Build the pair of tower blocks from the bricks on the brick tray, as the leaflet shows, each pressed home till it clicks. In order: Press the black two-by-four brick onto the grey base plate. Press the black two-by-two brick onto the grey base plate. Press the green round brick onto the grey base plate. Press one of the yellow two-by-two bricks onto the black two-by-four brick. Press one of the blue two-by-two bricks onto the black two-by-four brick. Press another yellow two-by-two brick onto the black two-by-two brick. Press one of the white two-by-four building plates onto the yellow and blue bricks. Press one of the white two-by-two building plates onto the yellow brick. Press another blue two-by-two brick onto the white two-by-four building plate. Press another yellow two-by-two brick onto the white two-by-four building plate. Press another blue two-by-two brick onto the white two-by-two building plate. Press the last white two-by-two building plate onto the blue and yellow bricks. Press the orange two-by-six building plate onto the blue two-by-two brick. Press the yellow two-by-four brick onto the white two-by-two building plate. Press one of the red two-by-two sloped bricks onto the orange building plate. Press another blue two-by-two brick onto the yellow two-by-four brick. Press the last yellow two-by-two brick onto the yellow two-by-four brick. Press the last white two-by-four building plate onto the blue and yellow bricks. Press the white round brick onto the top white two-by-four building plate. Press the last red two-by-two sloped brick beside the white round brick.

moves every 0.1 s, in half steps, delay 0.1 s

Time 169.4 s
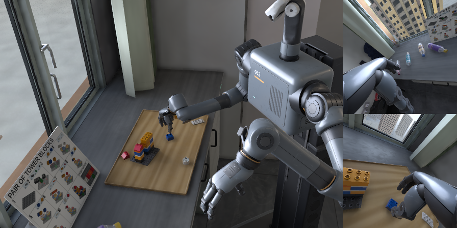C535 R476793631500600500456500590048t517514623i526579625m506579625r487540567e574746635 L521706431499600501591500541096t517513622i529394623m506393625r482393621e616712433

R505530504
hold
R500500500
hold
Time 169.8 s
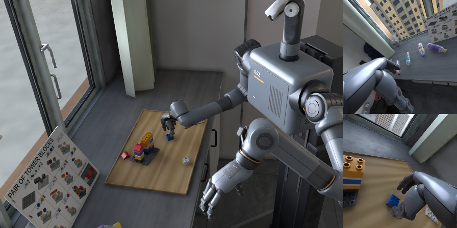C535 R477799632500600500458500591048t517514623i526579625m506579625r487540567e574746635 L521706431499600501591500541096t517513622i529394623m506393625r482393621e616712433

R498502501t500503501i500497500m500497500
R498512501t500505501i500495500m500495500
R498522501498502501500t500505500m500495500
R500526500t500505500i500495500m500495500
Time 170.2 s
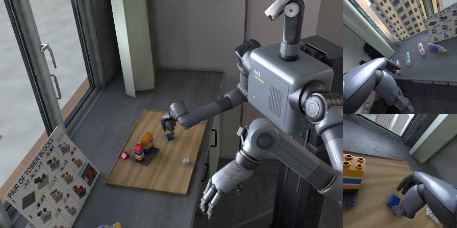C535 R477801632500600500458500591040t517518624i526575625m506574625r487540567e574746634 L521706431499600501591500541096t517513622i529394623m506393625r482393621e616712433

R500524500t500504500i500495500m500495500
R500520500t500504500i500495500m500495500
R500512500t500504500i500495500m500495500
R500506500t500505500i500495500m500495500
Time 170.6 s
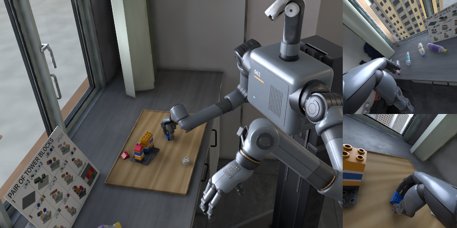C535 R477805632500600500459500591030t517522624i526569625m506569625r487540567e574747633 L521706431499600501591500541096t517513622i529394623m506393625r482393621e616712433

Rt500499500i500498500m500499500
Rt501513497i500495499m500494498r500500499
R500498497t503526492i499489497m500489495r500500497
R498478497500498500500t504536487i499484495m500484493
R493452493500494500500t504533487i499483494r500500497
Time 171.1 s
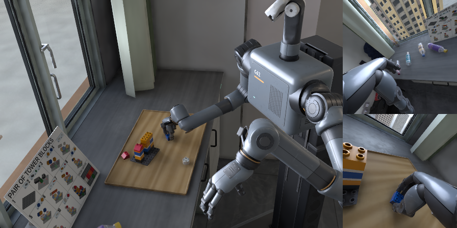C535 R477805632500600500458500591026t517525623i525568625m506567624r487540565e574747633 L521706431499600501591500541096t517513622i529394623m506393625r482393621e616712433

R480432482502482499500t504534487i499482494m500482493r500500497e487492519
R466420470502472499500r500500497e474490526
R458420461500466500500r500500497e465490523
R453426457500462500500e461492520
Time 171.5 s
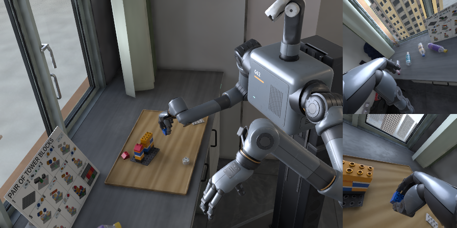C535 R471790627500600500445500584025t516525623i525567625m506567625r487540561e569745638 L521706431499600501591500541096t517513622i529394623m506393625r482393621e616712433

R452436456500460500500r500501497e455490517
R453442455500462500500e454490515
R454452456501464502500
R456466458501464502500r500501499
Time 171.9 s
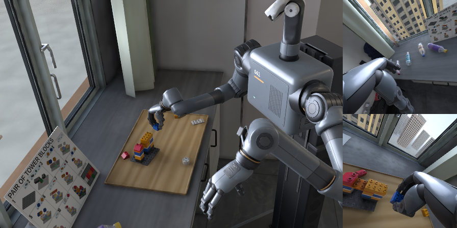C535 R461777617500600500424500565025t516525623i525567625m506567625r487541558e559743641 L521706431499600501591500541096t517513622i529394623m506393625r482393621e616712433

R460488464498468501500
R470510475498476501500
R479524491500486500500
R488528504
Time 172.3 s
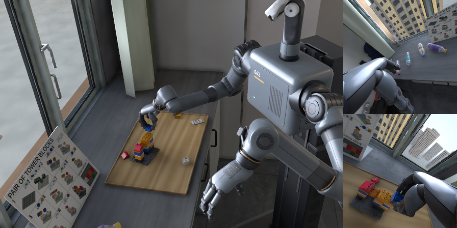C535 R453776611500600500412500547025t516525623i525567625m506567625r487542557e554742641 L521706431499600501591500541096t517513622i529394623m506393625r482393621e616712433

R496520508
R500506503498500501500
hold
hold
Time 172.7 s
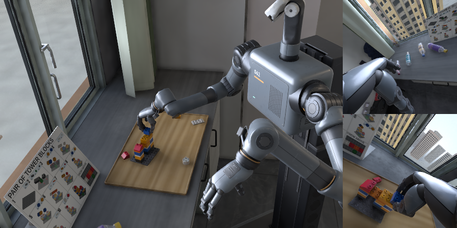C535 R452779612500600500411500546025t516525623i525567625m506567625r487542557e554742641 L521706431499600501591500541096t517513622i529394623m506393625r482393621e616712433

R502502499500496503500
R502504499500494503500
R500506503
R497508507500498500500
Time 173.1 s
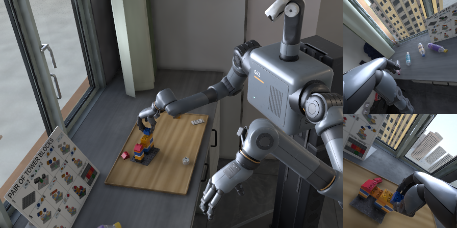C535 R452780611499600500410499544025t516525623i525567625m506567625r487542557e555742642 L521706431499600501591500541096t517513622i529394623m506393625r482393621e616712433

R497508507
R496508505
hold
hold
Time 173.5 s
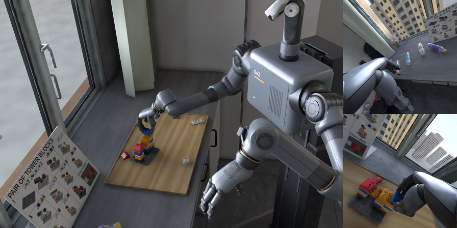C535 R452781613499600500410499543025t516525623i525567625m506567625r487542557e555742642 L521706431499600501591500541096t517513622i529394623m506393625r482393621e616712433

hold
R502500499
R502502496
R502508496
R503514498
R504522499
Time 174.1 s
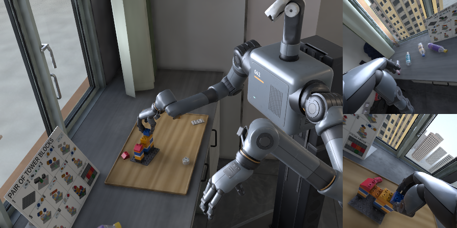C535 R452781612498600500410498544025t516526623i525567625m506567625r487542557e556742642 L521706431499600501591500541096t517513622i529394623m506393625r482393621e616712433

R504528502
hold
R504522502
hold
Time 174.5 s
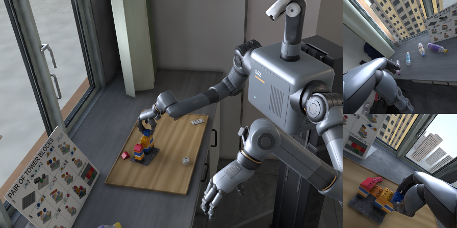C535 R452782612497600500410498543025t516526623i525567625m506567625r487542557e556742642 L522706430499600501591501541096t517513622i529394623m506393625r482393621e616712433

hold
R502514499t503526491i499486496m500487495r500501499
R502506499t501509498i500495499m500495499r500501500e498496504
R499502498t500499500i500501500m500501500r500499500
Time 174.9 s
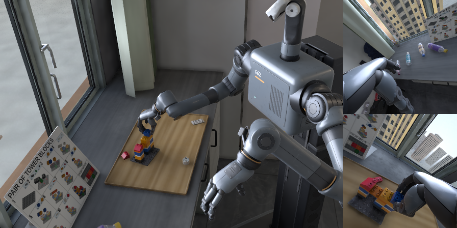C535 R452782612498600500410498543026t516525623i525568625m506567625r486543557e556742642 L521706431499600501591500541096t517513622i529394623m506393625r482393621e616712433

R499500498t500499500r500499501
Rt500499500i500502500m500502500
R500494500t500499500i500502500m500502500
R500476500t500495500i501506500m500505500r500500501
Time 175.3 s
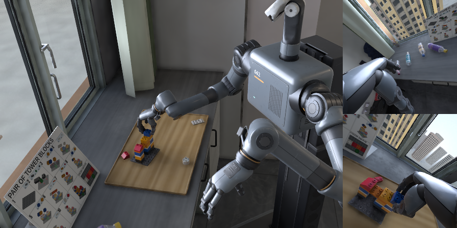C535 R452782612499600500410499544031t516523623i526570625m506570625r487542558e555742642 L521706431499600501591500541096t517513622i529394623m506393625r482393621e616712433

R500458500t501491500i501510500m500510500r500499505
R500468500i501507500m500508500r500498506
Rr500499506
Rt500499500r500500504
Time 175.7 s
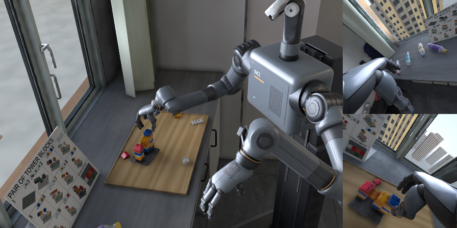C535 R452776612499600500410499544048t517514623i526579625m506579625r487540564e554741643 L521706431499600501591500541096t517513622i529394623m506393625r482393621e616712433

Rr500500503
hold
Re510520476
Re518538446
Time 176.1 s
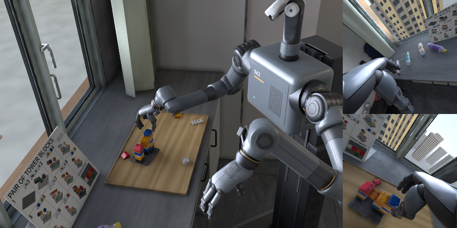C535 R452776612499600499410499544048t517514623i526579625m506579625r487540566e555742641 L521706431499600501591500541096t517513622i529394623m506393625r482393621e616712433

Re519542430
R500498500501500502500e517538427
Re515534424
Re511528419
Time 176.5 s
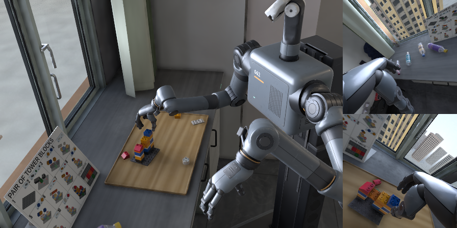C535 R452776612498600499410499543048t517514623i526579625m506579625r487540566e559751625 L521706431499600501591500541096t517513622i529394623m506393625r482393621e616712433

Re508522418
Re506516418
R500500500e502512423
Re500506451
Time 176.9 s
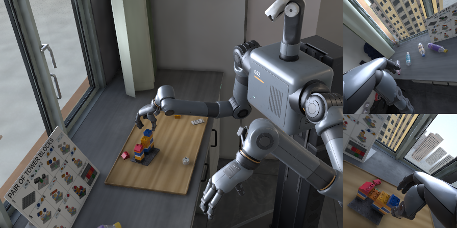C535 R452776612498600499410499543048t517514623i526579625m506579625r487540566e560755608 L521706431499600501591500541096t517513622i529394623m506393625r482393621e616712433

hold
hold
R501500504
R509494520500498500500e511498529
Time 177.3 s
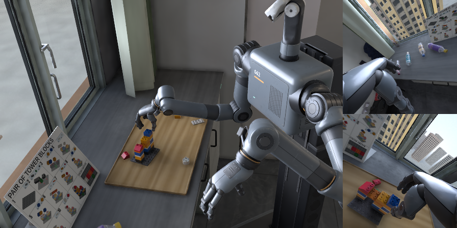C535 R452776612498600499410499543048t517514623i526579625m506579625r487540566e560755606 L521706431499600501591500541096t517513622i529394623m506393625r482393621e616712433

R522490541500494500500e523494560
R536500565500490500500e542486588
R546512583500488500500e559480583
R550522592500488500500e565478562
